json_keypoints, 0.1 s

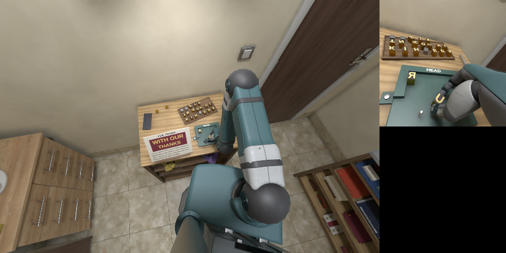R 409 152 31, 2 34 -94, 99 -10 -1, 8, tips 16 30 124, 16 64 125, 7 43 71. Base. Head 14 63. Camera 1 188 950, 44 11 -89, 24 -97 0
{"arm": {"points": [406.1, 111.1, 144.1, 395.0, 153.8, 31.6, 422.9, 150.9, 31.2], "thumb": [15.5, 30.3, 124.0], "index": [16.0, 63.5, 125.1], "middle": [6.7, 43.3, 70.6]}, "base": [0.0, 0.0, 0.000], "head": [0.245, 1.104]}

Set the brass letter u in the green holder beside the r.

{"arm": {"points": [412.6, 128.5, 147.8, 399.2, 152.7, 30.6, 419.2, 154.1, 30.3], "thumb": [15.6, 37.9, 122.2], "index": [16.7, 56.0, 123.2], "middle": [6.7, 43.2, 68.3]}, "base": [-0.1, 0.0, 0.000], "head": [0.243, 1.103]}
